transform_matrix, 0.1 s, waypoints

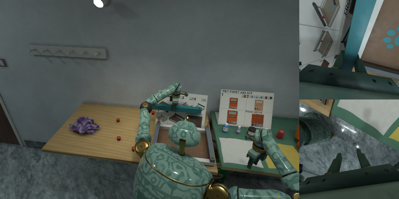R 454 -319 978, 0 -1 -100, 94 -35 0, 46. L 662 335 986, 8 6 -100, -86 -50 -10, 30. Base. Camera -481 -319 1834, 67 54 -51, 63 -78 0
right matrix: 0.348 0.938 -0.004 0.454 0.938 -0.348 -0.006 -0.319 -0.007 -0.001 -1.000 0.978; gripper: 0.046
left matrix: 0.501 -0.862 0.081 0.662 -0.865 -0.498 0.056 0.335 -0.008 -0.098 -0.995 0.986; gripper: 0.030
base: 0.000 0.000 0.000

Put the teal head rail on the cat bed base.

right matrix: 0.348 0.938 -0.003 0.454 0.938 -0.348 -0.006 -0.321 -0.006 -0.001 -1.000 0.977; gripper: 0.045
left matrix: 0.498 -0.861 0.104 0.655 -0.867 -0.493 0.068 0.288 -0.007 -0.124 -0.992 0.975; gripper: 0.020
